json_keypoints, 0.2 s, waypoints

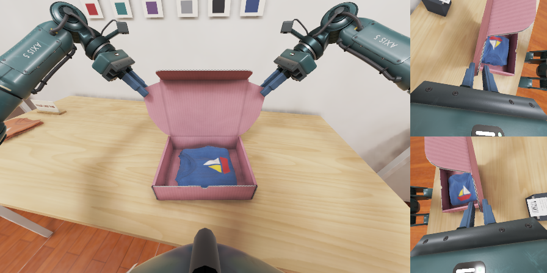R 541 -183 1042, 0 65 -76, 100 1 1, 18. L 540 187 1041, 0 -64 -77, -100 -1 1, 18. Base. Head 0 38. Camera 116 0 1190, 79 0 -62, 0 -100 0
{"right": {"points": [541.0, -260.5, 1133.5, 521.6, -182.8, 1042.1, 559.9, -182.4, 1042.4]}, "left": {"points": [539.8, 263.6, 1133.2, 520.6, 186.9, 1040.9, 558.9, 187.4, 1040.5]}, "base": [0.0, 0.0, 0.000], "head": [-0.001, 0.663]}

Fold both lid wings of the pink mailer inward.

{"right": {"points": [541.9, -252.5, 1122.5, 522.6, -174.8, 1031.1, 560.9, -174.4, 1031.4]}, "left": {"points": [539.7, 254.5, 1123.2, 520.6, 177.8, 1030.9, 558.9, 178.3, 1030.5]}, "head": [-0.001, 0.666]}
